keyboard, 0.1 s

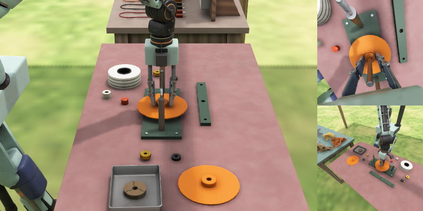R 5 748 1331, 1 100 0, 100 -1 -2, 42. Base. Camera 805, 0 50 86, 100 1 0

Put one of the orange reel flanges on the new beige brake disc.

> z17
